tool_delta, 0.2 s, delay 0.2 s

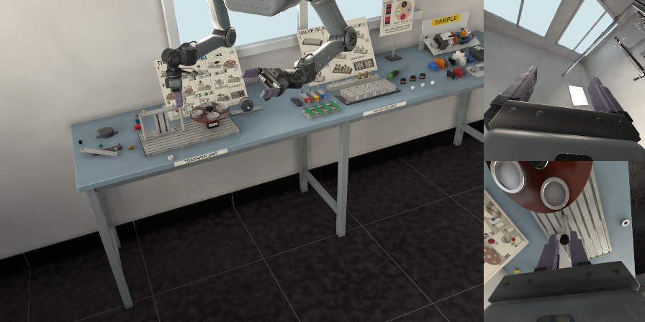R -358 882 1870, -1 100 0, 9 0 -100, 23. L -13 630 1431, -67 -28 -69, 57 40 -71, 94. Base. Camera 1871, -5 55 84, 100 9 0

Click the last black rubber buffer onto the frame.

R442485487507494500507 L501500500 B500500500
